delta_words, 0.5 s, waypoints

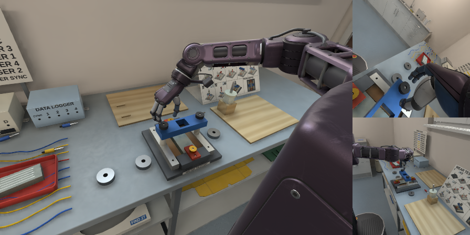R -4 355 459, 0 100 0, -82 0 -57, 47, tips 12 10 104, 20 69 105, 5 69 105, -8 34 56, -18 33 49. Base. Camera 514, 4 61 79, 100 -7 0

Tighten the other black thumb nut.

R left 10 down 7 near 5 ccw 6 open 1t500500500i500500500m500500500r500500500l501500501 B500500500
